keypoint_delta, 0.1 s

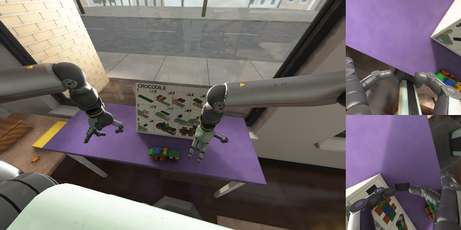R 142 534 289, -1 100 -2, -49 -2 -87, 25, tips 0 -24 129, 23 83 143, 0 19 131, -23 82 143. L -301 477 315, 0 100 -1, 97 0 26, 43, tips 0 31 129, 23 -102 129, 0 -30 131, -23 -102 129. Base. Camera 609, 0 73 68, 100 0 0

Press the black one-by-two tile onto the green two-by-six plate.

R442499481489499488513500509t500503498i500501500m500495498r500500500 L500500500504501501495501499t500500500i500500500m500500500r500500500 B500500500
